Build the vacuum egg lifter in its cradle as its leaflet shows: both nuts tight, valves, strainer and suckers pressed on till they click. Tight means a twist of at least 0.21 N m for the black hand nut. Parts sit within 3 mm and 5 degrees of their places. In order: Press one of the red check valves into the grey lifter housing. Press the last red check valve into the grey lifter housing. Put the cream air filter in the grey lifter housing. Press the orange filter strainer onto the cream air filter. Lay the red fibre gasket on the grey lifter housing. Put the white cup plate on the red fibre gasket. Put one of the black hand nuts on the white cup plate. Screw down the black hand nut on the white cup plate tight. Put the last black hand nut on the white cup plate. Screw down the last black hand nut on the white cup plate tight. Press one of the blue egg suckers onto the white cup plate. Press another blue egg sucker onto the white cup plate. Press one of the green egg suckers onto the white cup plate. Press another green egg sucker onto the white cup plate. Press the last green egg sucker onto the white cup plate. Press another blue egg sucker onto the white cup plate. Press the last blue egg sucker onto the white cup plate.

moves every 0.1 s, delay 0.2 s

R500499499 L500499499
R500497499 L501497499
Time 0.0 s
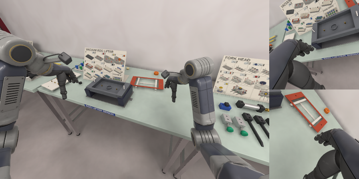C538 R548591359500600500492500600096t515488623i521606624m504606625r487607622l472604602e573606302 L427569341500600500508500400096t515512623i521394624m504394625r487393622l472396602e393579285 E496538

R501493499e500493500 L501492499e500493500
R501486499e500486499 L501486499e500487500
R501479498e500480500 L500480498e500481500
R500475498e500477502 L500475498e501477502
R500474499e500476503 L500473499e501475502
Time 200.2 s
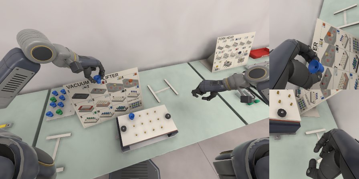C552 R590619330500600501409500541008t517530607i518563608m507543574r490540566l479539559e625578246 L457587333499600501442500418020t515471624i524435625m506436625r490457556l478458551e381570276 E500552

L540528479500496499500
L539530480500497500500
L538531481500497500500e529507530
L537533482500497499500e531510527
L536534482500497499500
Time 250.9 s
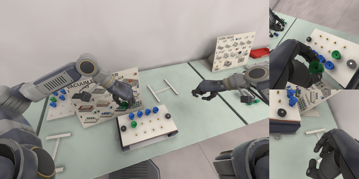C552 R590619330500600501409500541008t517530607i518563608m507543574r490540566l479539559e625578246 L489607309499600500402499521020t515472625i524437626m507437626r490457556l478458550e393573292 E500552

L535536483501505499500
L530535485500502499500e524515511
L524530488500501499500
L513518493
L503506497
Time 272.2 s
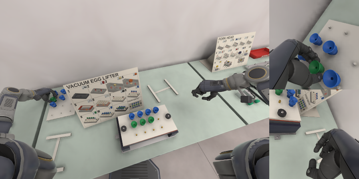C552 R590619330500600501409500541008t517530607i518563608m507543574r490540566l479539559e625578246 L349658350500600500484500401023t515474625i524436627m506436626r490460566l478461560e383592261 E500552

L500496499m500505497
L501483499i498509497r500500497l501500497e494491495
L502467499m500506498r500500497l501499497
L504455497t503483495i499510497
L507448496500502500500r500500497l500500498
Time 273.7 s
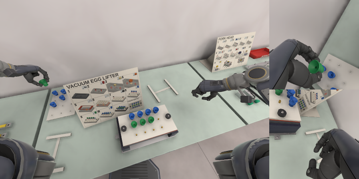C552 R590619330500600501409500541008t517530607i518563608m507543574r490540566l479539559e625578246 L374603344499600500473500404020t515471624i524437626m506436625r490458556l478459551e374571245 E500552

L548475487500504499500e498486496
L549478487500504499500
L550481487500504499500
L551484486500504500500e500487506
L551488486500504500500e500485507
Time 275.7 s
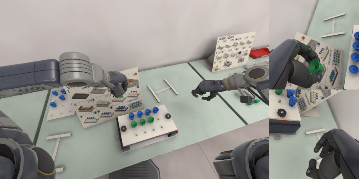C552 R590619330500600501409500541008t517530607i518563608m507543574r490540566l479539559e625578246 L486593317499600500446499416020t515471624i525437626m506436625r490457556l478458551e390545290 E500552

L546525487501504500500
L545527488501504500500
L543530488500504499500
L541533488500503499500e547519519
L538535489500502499500e548521513
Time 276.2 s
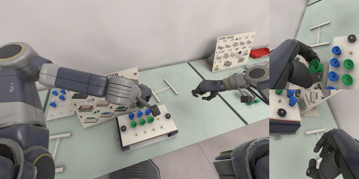C552 R589619330500600501409500541008t517530607i518563608m507543574r490540566l479539559e625578246 L511607311499600500440499420020t515471624i525437626m506436625r490457556l478458551e417547311 E500552

L536536489e546524509
Re500500500 L531536490e540524505
L525532493
L513519496501500500500
L503506498
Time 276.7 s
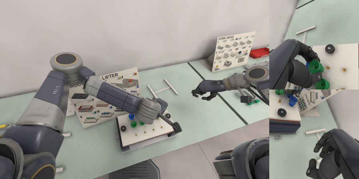C552 R589619330500600501409499541008t517530607i518563608m507543574r490540566l479539559e624578246 L531626306499600500438499422020t515471624i525437626m506436625r490457556l478458551e442559318 E500552

hold
L498499499500500499500
hold
hold
L498499500499500499500
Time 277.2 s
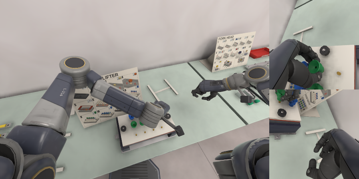C552 R589619330500600501409500541008t517530607i518563608m507543574r490540566l479539559e625578246 L534630306500600500437500422020t515471624i525437626m506436625r490457556l478458551e447562318 E500552

L496499501499500498500
L496502500t504480494i497514496
L498506499500500499500
L499508499
L499508499
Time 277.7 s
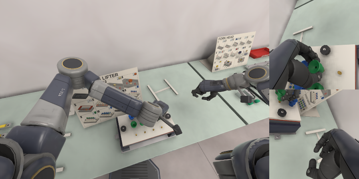C552 R589619330500600501409499541008t517530607i518563608m507543574r490540566l479539559e625578246 L533630306502600499437501422020t515471624i524437626m506436625r490457556l478458551e444563318 E500552

L499508499
L499508499
L499505499
hold
hold
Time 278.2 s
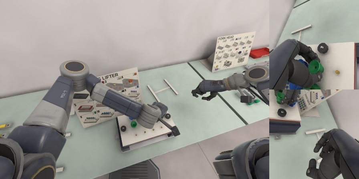C552 R589619330500600501409499541008t517530607i518563608m507543574r490540566l479539559e625578246 L533634307502600499437501422020t515472624i524437626m506437625r490457556l478458551e444566317 E500552

hold
L499500499
L499498498e501494501
L499498498e501494501
L499498498e501498500
hold
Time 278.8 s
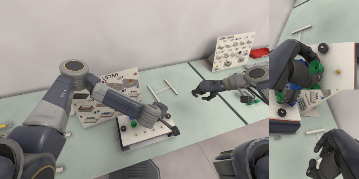C552 R589619330500600501409499541008t517530607i518563608m507543574r490540566l479539559e624578246 L533634306502600499437501422020t515472624i524437626m506437625r490457556l478458551e445565317 E500552

hold
Lt502484495i498510496m500505498
Lt501495499i499504499m500502499
Lt500501500i500499500m500499500
Lt500502500i500498500m500498500
Lt500503500i500497500m500497500
L499499499t500504500i500496500m500496500
Lt500507500i500490499m500490500r500500503l501502503
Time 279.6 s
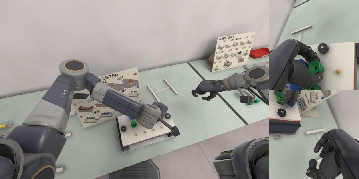C552 R589619329500600501409499541008t517530607i518563608m507543574r490540566l479539559e624578246 L533634306502600499437501422024t515474625i524434626m506434625r490457556l478458551e445565317 E500552

Li500492499m500493500r500501504l500501503
Lt500503500i500496499m500497500r500502507l501502505
Lr500501504l500501503
L498497499r500499503
L496487500r500500502l500500502
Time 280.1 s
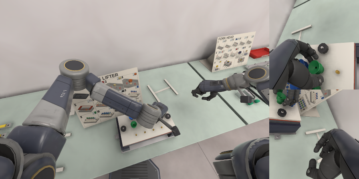C552 R589619330500600501409499541008t517530607i518563608m507543574r490540566l479539559e624578246 L533634306502600499437501422040t515480624i524426625m506426625r490459562l478460555e445565318 E500552

L491476502t500502500i500499500m500498500r500500502
L476472506e472479499
Re500501500 L461472509500499500500r500500501l501500502e456477495
L454473512500498500500r500501501e448479489
L452474512500498500500e447479483
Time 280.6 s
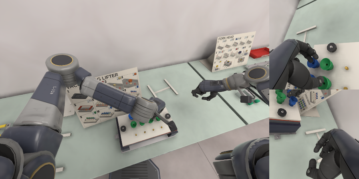C552 R589619330500600501409499541008t517530607i518563608m507543574r490540566l479539559e624578246 L525624309502600500438501422042t515482624i524425625m506424625r490459564l478460558e438559317 E500552

L452474512500497501500r500501501e447478478
L453475513500497501500e447478472
L453477512500497500500e447483465
L452477513500497500500e449485459
L451478513e454492455
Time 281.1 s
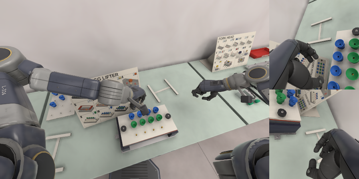C552 R589619330500600501409499541008t517530607i518563608m507543574r490540566l479539559e625578246 L500610316502600500442501419043t515482624i524425625m506424625r490460566l479461559e409547307 E500552

L451479513500498500500e456506453
L450481513500497500500e462511452
L450482514500496501500e470508454
L450483514500497501500e477504455
L450484513499497500500
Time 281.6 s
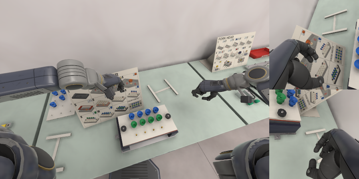C552 R590619330500600501409499541008t517530607i518563608m507543574r490540566l479539559e625578246 L471598324501600500447501415043t515482624i524425625m506424625r490460566l479461559e381547277 E500552

L449486514500497500500
L448488514500497501500
L448490514500497501500e493509472
L448492514e495507475
L448495514500498501500e497507481
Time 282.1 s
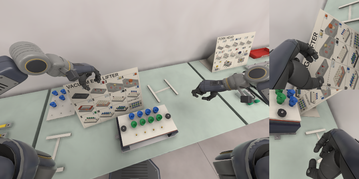C552 R590619330500600501409499541008t517530607i518563608m507543574r490540566l479539559e625578246 L443590332501600500452501412043t515482624i524425625m506424625r490460566l479461559e374552256 E500552

L448497514500497501500e498509486
L448500514500497500500e499510490
L448504514500497500500e499510493
L449509514500497501500e500510498
L449512514501497501500e500512499
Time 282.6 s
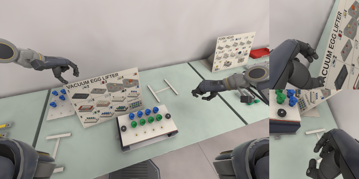C552 R590619330500600501409500541008t517530607i518563608m507543574r490540566l479539559e625578246 L418589339501600500455500411043t515482624i524425625m506424625r490460566l479461559e373556248 E500552

L451517513501497501500e501514503
L453522512500497501500e501513504
L457528512500497501500e502515507
L460533511500497501500e502516507
L464536510501497501500e503518507
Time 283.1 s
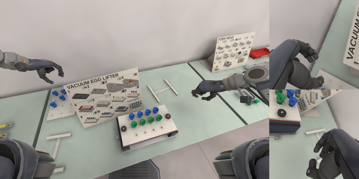C552 R590620330500600501409500541008t517530607i518563608m507543574r490540566l479539559e625578246 L391599346500600500460500408043t515482624i524425625m506424625r490460566l479461559e373563248 E500552

L467540509501497500500e504520508
L471543508500497500500
L475547506500497501500
L479549505501497501500
L482549505e508521511
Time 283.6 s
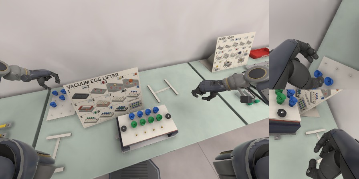C552 R590619330500600501409500541008t517530607i518563608m507543574r490540566l479539559e625578246 L372621352501600500465500406043t515482624i524425625m506424625r490460566l479461559e375573252 E500552

L486546504
L490541502
L495525500
hold
hold
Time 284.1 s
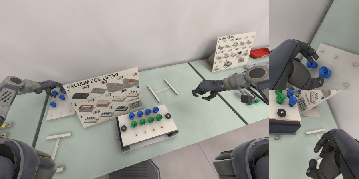C552 R590619330500600501409500541008t517530607i518563608m507543574r490540566l479539559e625578246 L364646354500600500467500406043t515482624i524425625m506424625r490460566l479461559e380586259 E500552

hold
hold
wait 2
L501499500
hold
hold
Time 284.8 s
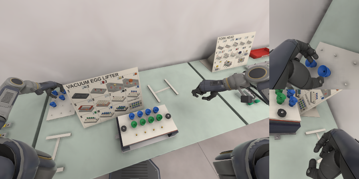C552 R590619330500600501409500541008t517530607i518563608m507543574r490540566l479539559e625578246 L364646354500600500467500406043t515482624i524425625m506424625r490460566l479461559e380586259 E500552

hold
L499510498500499500500
L497520498
L498525499
L499523499t500495500i500504500m500504500
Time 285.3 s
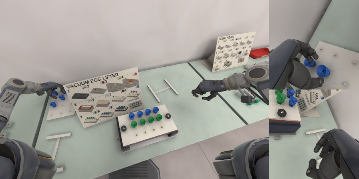C552 R590619330500600501409500541008t517530607i518563608m507543574r490540566l479539559e625578246 L364649354500600500468500405043t515482624i524425625m506424625r490460566l479461559e380587259 E500552

L500515499t500488500i500512500m500512500e503503505
L500506499t500488500m500512500
Lt500491500i499508500
Lt501495498i499502499m500501499r500500499
Lt502487496i499505498m500503498r500500497l500500498
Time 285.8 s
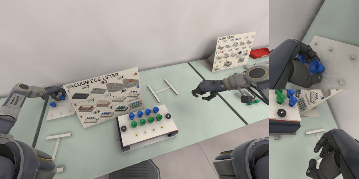C552 R590619330500600501409500541008t517530607i518563608m507543574r490540566l479539559e625578246 L363658354500600500468500405023t515473625i524435626m506435625r490460566l479461559e383590261 E500552

Lt502481493i499509497m500507496
L501497498t502483495r500500497l501500497
L502486493t502483495i498511497m500509497r500500497
L502474486500501500500l501499498
L506465475500505500500r500500497l500500498
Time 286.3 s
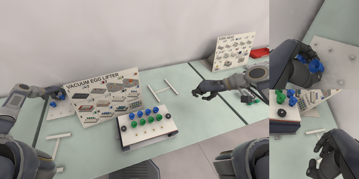C552 R590619330500600501409500541008t517530607i518563608m507543574r490540566l479539559e625578246 L364657353500600500468500405020t515470624i524434625m506435624r490460563l479460557e383590261 E500552

L510462466500510500500m500508497l500500498
L515462463500513500500r500499497l500500498e492488467
L519464463500515500500e493486469
L524467463499516499500r500499498l500499498e496488471
L528470463499516499500e498490473
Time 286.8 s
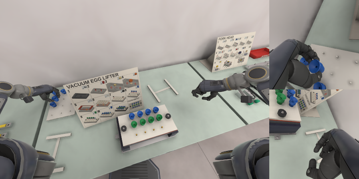C552 R590619330500600501409500541008t517530607i518563608m507543574r490540566l479539559e625578246 L370636337499600501451500413020t515471624i524435625m506436625r490459558l479460553e378584242 E500552

L532473465500516499500
L535475465500516499500r500499499l500499499
L538478466499516500500
L541482468499516500500e502495482
L544485470499516499500t501482494r499498499e502495485
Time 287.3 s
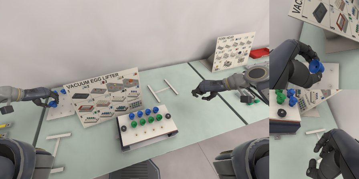C552 R590619330500600501409500541008t517530607i518563608m507543574r490540566l479539559e625578246 L386623320499600501430500429020t515471624i524435625m506436625r490459557l478459551e378582229 E500552

L545487472499516499500e503499488
L547490473500516499500e503500491
L548492474500516499500e502501494
L549495476499516499500e501503501
L550497478500516499500e500502505
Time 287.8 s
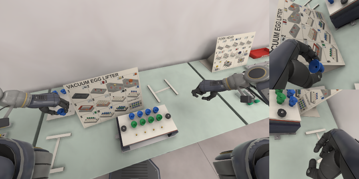C552 R590619330500600501409500541008t517530607i518563608m507543574r490540566l479539559e625578247 L410616305499600501412499452020t515471624i524435625m506436625r489457556l478458551e380580221 E500552

L551499480500516499500e498502509
L551501481500515499500e497503516
L551502483500515500500e495504524
L551504484500516500500e495505533
L552505485500516499500e496505541
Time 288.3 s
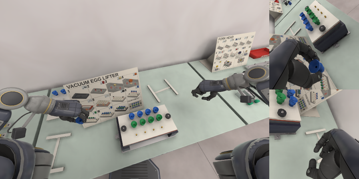C552 R590619330500600501409500541008t517530607i518563608m507543574r490540566l479539559e625578247 L438616294499600501402499480020t515471624i524435625m506436625r489457556l478458551e379581224 E500552

L552507486499515499500e498506549
L552508488500515499500e503507558
L552509490500515499500
L552510491500515499500
L552512492500515499500
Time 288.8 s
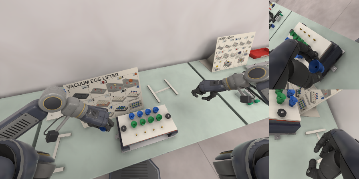C552 R590619330500600501409500541008t517530607i518563608m507543574r490540566l479539559e625578247 L466620287499600500400499510020t515471624i524435625m506436625r489457556l478458551e377584249 E500552

L552513494501513500500
L551513496501509500500e541509557
L546513497500505499500e540508544
L539512498
L523507499
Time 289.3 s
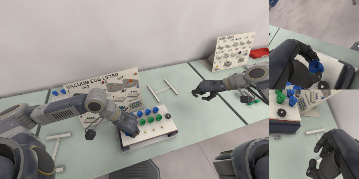C552 R590619330500600501409500541008t517530607i518563608m507543574r490540566l479539559e625578246 L494627284499600500405499532020t515471624i524435625m506436625r489457556l478458551e394590285 E500552

L507502500501499499500
hold
hold
hold
hold
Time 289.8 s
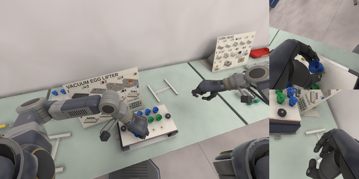C552 R589619330500600501409500541008t517530607i518563608m507543574r490540566l479539559e625578246 L503629284500600500405499532020t515471624i524435625m506436625r489457556l478458551e404592294 E500552

L499500500
L498500500
L498500500
hold
L499500499
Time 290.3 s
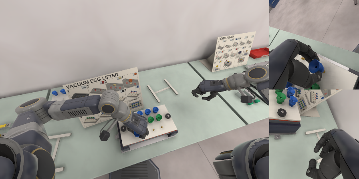C552 R589619330500600501409499541008t517530607i518563608m507543574r490540566l479539559e625578246 L503629285500600500405500532020t515471624i524435625m506436625r489457556l478458551e403592293 E500552

hold
L498500500499500500500
L497500502497500499500
L497502502497500498500
L498505500
L498507499
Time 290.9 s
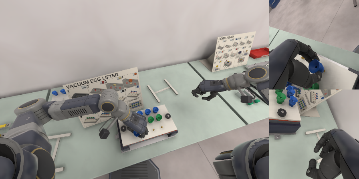C552 R589619330500600501409499541008t517530607i518563608m507543574r490540566l479539559e625578246 L502630285501600498405501532020t515471624i524435625m506436625r489457556l478458551e402592292 E500552

L499508499t500483495m499507497
L499509499
L499509499
L499506499
hold
